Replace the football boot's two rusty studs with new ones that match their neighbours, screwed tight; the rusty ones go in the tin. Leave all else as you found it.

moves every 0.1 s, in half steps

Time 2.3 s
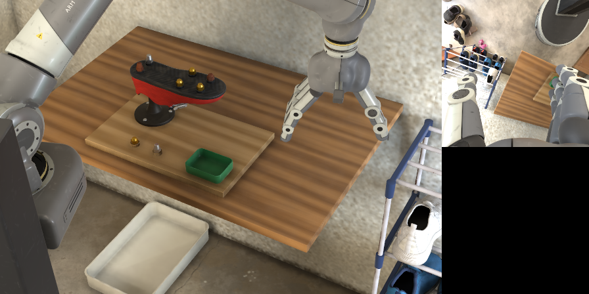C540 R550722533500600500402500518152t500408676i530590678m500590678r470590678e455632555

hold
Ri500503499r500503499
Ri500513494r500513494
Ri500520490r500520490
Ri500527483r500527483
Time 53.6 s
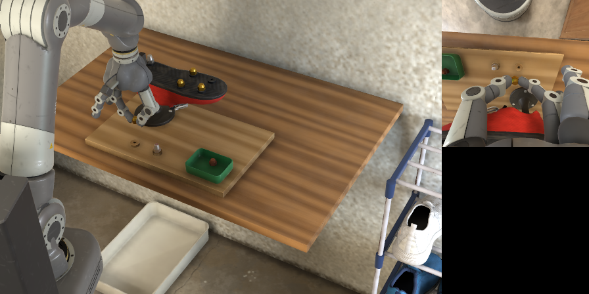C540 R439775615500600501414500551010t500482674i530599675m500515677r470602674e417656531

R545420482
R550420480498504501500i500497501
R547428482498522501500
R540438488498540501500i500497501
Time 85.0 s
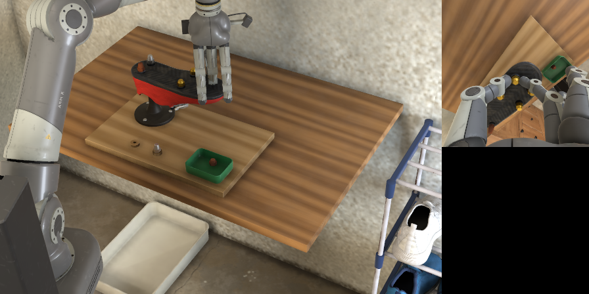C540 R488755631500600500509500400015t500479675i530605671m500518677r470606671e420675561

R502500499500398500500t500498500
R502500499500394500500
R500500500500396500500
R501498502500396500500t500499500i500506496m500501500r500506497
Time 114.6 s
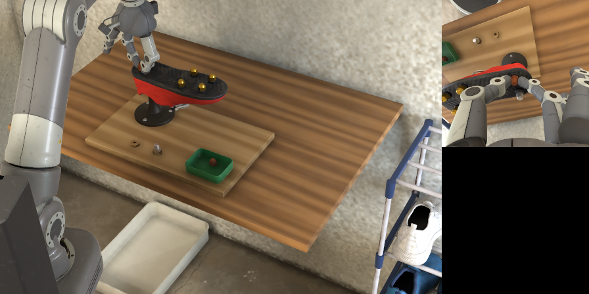C540 R442755644500600500429500570011t500480675i530610668m500514676r470611668e420667550

R499498498500398500500t500519492i500492505m500473487r500492505
R499498498500398500500i500492505r500492505
R500498500500398500500i500492505m500474487r500492504
R502498499500400500500t500518493i500492504
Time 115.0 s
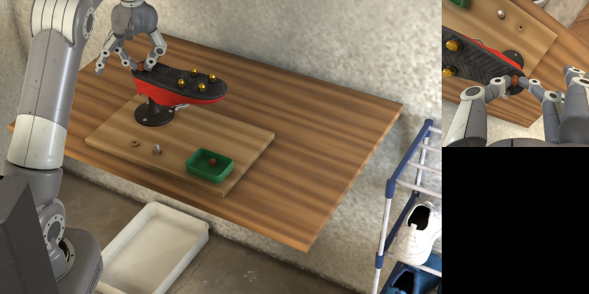C540 R442755644500600500400500509011t500481675i530602673m500514676r470602673e424667549

R502498499500406500500t500511496i500498501m500484493r500499500
R502500499500420500500t500502499i500503498m500497499r500504498
R502500499500450500500t500499500i500505497m500501500r500505498
R502500499500508500500t500497500i500504498m500501500r500503499
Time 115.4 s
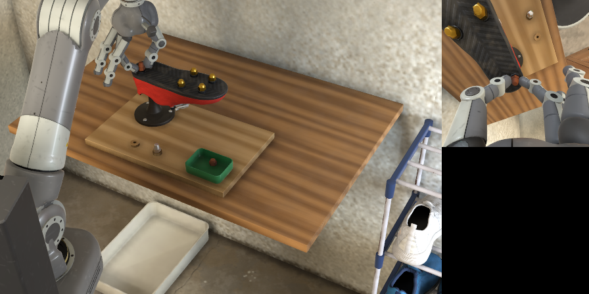C540 R442755644500600500411500454014t500480675i530602673m500517677r470604672e427667548

R500500500500558500500t500496500m500502500
R500500500500584500500
R501500502500596500500
R501500502500600500500t500501500m500500499
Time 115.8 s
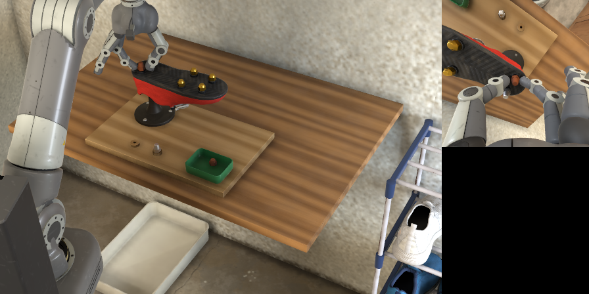C540 R442755644500600500402500518019t500476675i530604672m500519677r470604672e424667549

R501500502500602500500t500501500i500505497m500502500r500505497
R500498500500602500500t500499501i500513492m500503501r500513491
R500498500500604500500t500501501i500520485m500500501r500520485
R500500500500602500500t500503501m500497501
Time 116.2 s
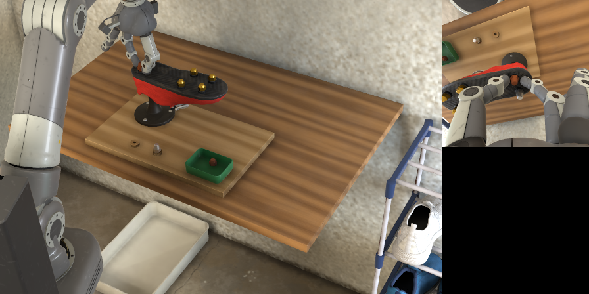C540 R443754645500600500444500583020t500477676i530619662m500520678r470619662e420667550

R500500500500600500500t500504500
R500500500500590500500t500501500m500499500
R500500500500572500500t500507497i500503497m500490496r500497502
R500500500500522500500t500514494i500499500m500480491r500493506
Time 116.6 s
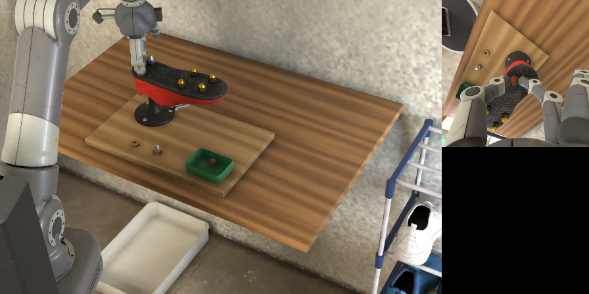C540 R443755644500600500501500600013t500479676i530618663m500515677r470622659e417667551

R498500501500464500500t500518492i500496503m500476488r500492506
R498498501500424500500i500495504m500478489r500492506
R498498501500404500500t500519492i500496503m500476488r500492506
R500498500500398500500i500498502m500475488r500492505
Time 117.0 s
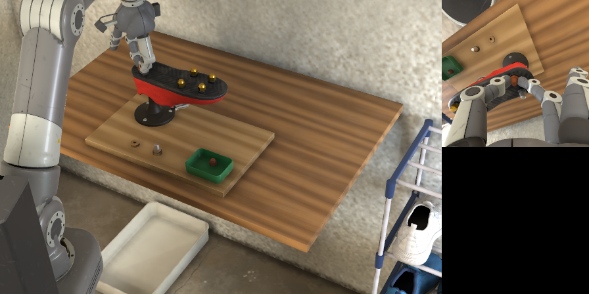C540 R443755644500600500444500583010t500480675i530611669m500514676r470612667e419667550

R500498500500398500500t500519492i500498501r500492505
R500498500500398500500i500498501r500492505
R500498500500396500500r500492505
R500498500500398500500t500518493m500475488r500492505
